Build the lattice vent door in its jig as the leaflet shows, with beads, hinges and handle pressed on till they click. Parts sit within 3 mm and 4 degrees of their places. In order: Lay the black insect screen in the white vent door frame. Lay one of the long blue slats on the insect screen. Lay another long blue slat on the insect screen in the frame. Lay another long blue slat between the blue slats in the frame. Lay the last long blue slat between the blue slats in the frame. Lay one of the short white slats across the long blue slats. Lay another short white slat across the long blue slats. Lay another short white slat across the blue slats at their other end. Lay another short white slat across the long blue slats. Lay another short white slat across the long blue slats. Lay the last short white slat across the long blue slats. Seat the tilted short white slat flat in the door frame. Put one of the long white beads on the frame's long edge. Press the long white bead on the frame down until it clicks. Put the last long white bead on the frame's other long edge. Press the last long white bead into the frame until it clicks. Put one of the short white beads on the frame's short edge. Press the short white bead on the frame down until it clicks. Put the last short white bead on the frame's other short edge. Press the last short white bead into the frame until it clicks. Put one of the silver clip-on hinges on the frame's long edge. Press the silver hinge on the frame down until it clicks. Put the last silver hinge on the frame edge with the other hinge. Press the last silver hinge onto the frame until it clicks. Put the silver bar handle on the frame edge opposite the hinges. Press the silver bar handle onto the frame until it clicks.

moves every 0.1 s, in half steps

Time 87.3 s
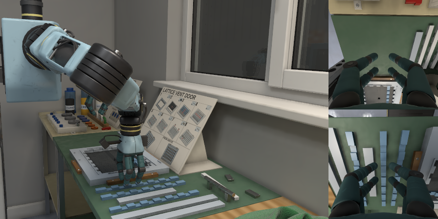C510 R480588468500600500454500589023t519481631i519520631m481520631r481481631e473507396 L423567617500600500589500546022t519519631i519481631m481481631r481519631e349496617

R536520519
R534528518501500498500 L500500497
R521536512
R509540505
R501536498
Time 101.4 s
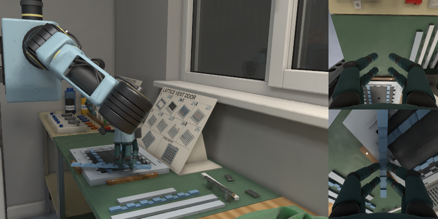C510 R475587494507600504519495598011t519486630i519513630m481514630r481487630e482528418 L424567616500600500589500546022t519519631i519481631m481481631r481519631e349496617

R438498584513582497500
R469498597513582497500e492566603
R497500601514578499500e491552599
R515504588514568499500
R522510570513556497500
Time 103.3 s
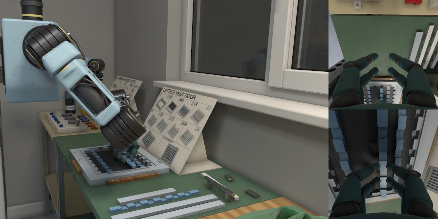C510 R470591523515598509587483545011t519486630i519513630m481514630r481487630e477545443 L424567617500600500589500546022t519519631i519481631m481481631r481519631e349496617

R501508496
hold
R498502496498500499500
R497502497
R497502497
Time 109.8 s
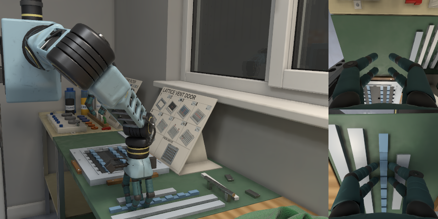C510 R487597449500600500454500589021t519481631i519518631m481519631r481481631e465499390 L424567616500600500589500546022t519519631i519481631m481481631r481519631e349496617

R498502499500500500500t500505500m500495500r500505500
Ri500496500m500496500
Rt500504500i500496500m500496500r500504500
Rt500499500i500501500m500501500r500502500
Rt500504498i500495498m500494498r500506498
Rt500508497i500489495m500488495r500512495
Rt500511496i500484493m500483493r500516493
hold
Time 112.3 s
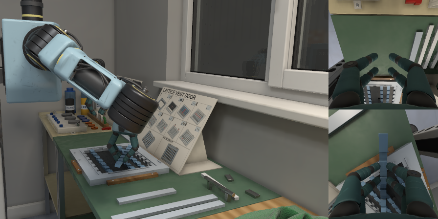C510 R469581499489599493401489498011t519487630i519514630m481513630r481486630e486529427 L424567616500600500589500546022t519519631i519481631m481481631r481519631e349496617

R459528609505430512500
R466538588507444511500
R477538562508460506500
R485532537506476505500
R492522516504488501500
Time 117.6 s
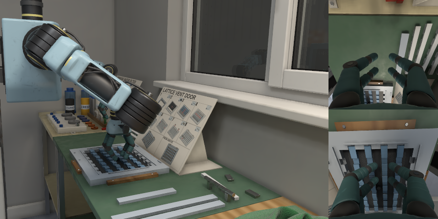C510 R465586514500600501410501456022t519481631i519519631m481519631r481481631e487532440 L437574625499600498589501546022t519519631i519481631m481481631r481519631e364498621

R571466387499518502500 L628550575504500498500
R579464373499520502500 L625548572
R583462366497522500500 L609542562
R584462364497522500500 L588534550
R585462363497522500500 L561524536
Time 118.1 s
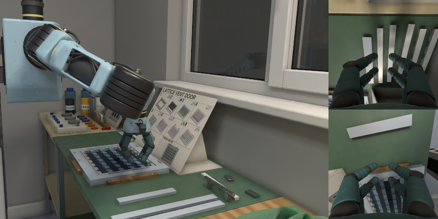C510 R485577484500600500404500472022t519481631i519519631m481519631r481481631e483517410 L465585642499600498589502546022t519519631i519481631m481481631r481519631e395504619

R584462364500522500500 L539514522
R583462366498522499500 L519508511
R581464372498520499500 L506506505
R569468389497518500500
R557472410500516500500
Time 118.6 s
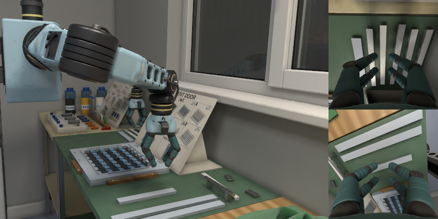C510 R503569456500600500401500488022t519481631i519519631m481519631r481481631e468497391 L468587644500600500589500546022t519519631i519481631m481481631r481519631e402506617

R540480437
R526488459498506499500 L498500499
R512494479
hold
hold
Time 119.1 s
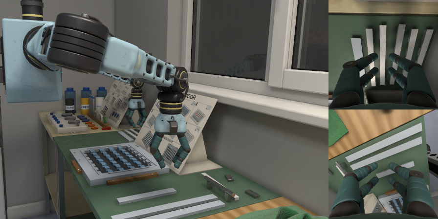C510 R508567449500600500400500491022t519481631i519519631m481519631r481481631e464493389 L469587644500600500589500546022t519519631i519481631m481481631r481519631e402506617

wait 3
R497500500
hold
hold
L497514500
R497498500 L497532500
L498544499
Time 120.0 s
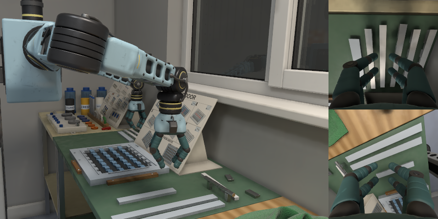C510 R508567449500600500400500491022t519481631i519519631m481519631r481481631e464493389 L468591644500600500589500546022t519519631i519481631m481481631r481519631e403507616

L498544499
L498536499
L497526500
L498514499
hold
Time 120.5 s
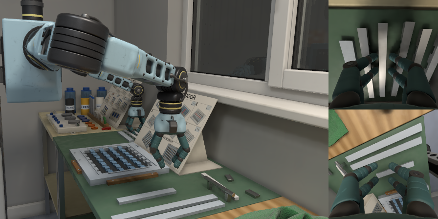C510 R508567449500600500400500491022t519481631i519519631m481519631r481481631e464493389 L469597644500600500589500546022t519519631i519481631m481481631r481519631e405511614

hold
hold
L497502500t500496500i500504500m500504500r500496500
hold
Li500505500
Lt500496500i500504500m500504500r500496500
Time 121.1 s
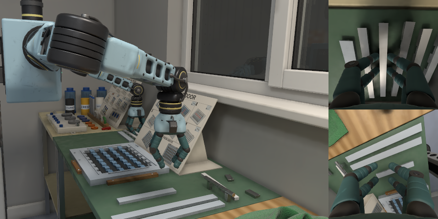C510 R507567449500600500400500491022t519481631i519519631m481519631r481481631e464493389 L468597644500600500589500546016t519516631i519484631m481484631r481516631e405512614

R499500502 Lt500496500i500504500m500504500r500496500
Lt500501500i500500501m500502500r500499500
Lt500498499i500506498m500506498r500495498
L497500500t500494497i500512495m500512495r500489495
L497490500t500490496i500517493m500516493r500485493
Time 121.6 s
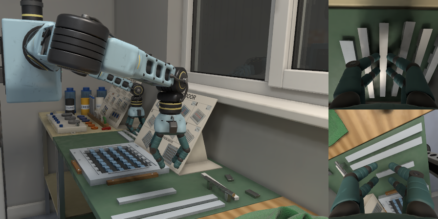C510 R508567449500600500400500491022t519481631i519519631m481519631r481481631e464493389 L468597644500600500589500546012t519514630i519486631m481486631r481514630e405512614

L496474499498502499500i500515494
L491454490498508499500r500486494
L479444475498516499500
L461452450497530497500
L445468423495546496500
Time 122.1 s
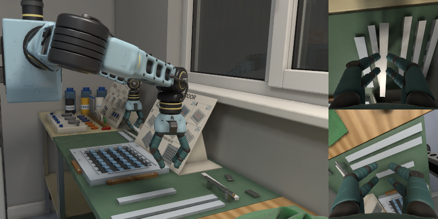C510 R508567449500600500400500491022t519481631i519519631m481519631r481481631e464493389 L464588638501600499594499534011t519514630i519487630m481486630r481513630e397506619

L434484398494560495500
L432492381494568495500e422482516
L440496369492572494500e440482510
L449498361492574494500e455492504
L460498357492574494500e475496502
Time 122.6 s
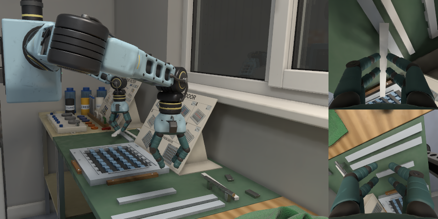C510 R507567449500600500400500491022t519481631i519519631m481519631r481481631e464494389 L453587614505600496599495487011t519514630i519487630m481486630r481513630e380502622

L467500355494574492500e493504499
L479500353495574491500
L489498353495574491500
L499498354496574489500
L504500360496570489500
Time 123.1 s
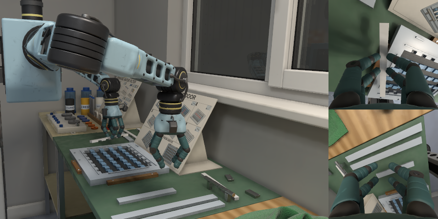C510 R508567449500600500400500491022t519481631i519519631m481519631r481481631e464493389 L449586581507599490575488435011t519514630i519487630m481486630r481513630e383504622

L509504380496560489500
L509508401498550490500e564512486
L508514431498534493500
L506520455498522496500
L502516478
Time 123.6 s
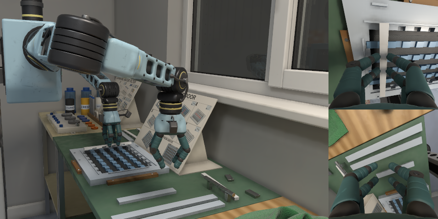C510 R508567449500600500400500491022t519481631i519519631m481519631r481481631e464494389 L452589560509599486546483413011t519514630i519487630m481486630r481513630e396507619

R497498500 L499512492498504499500
hold
L497502500
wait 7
L499500502
hold
hold
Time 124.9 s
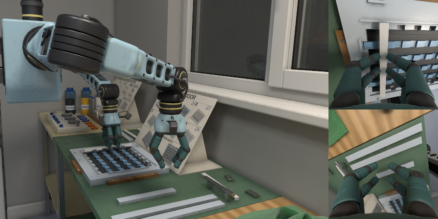C510 R508567449500600500400500491022t519481631i519519631m481519631r481481631e464494389 L452591559509598485545482413011t519514630i519487630m481486630r481513630e397508618

hold
L497502500
L499506502
L496508502
L496508502
L494506501
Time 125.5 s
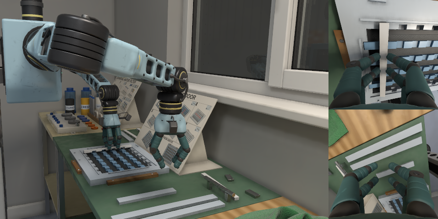C510 R508567449500600500400500491022t519481631i519519631m481519631r481481631e464494389 L452592559509598485545482413011t519514630i519487630m481486630r481513630e397508618

L497504500499498502500
L497504500
L497502503499500502500
L497504503503500503500
L499506502511500506500
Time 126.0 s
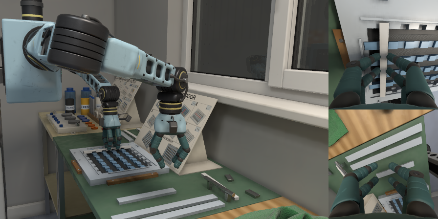C510 R508567449500600500400500491022t519481631i519519631m481519631r481481631e464494389 L451593560508598485546483413011t519514630i519487630m481487630r481514630e397509618

L500508497518500510500
L501508496524500512500
L501508496522500511500
hold
L500500497507500501500
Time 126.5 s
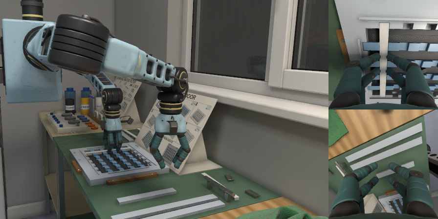C510 R508567449500600500400500491022t519481631i519519631m481519631r481481631e464494389 L452595559500600499547499412011t519514630i519487631m481487630r481513630e406510614

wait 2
L499500502
Lt500495498i500508497m500508497r500492497
Lt500499500i500501500m500501500r500499500
Lt500502500i500498500m500498500r500502500
Lt500503500i500497500m500497500r500503500
hold
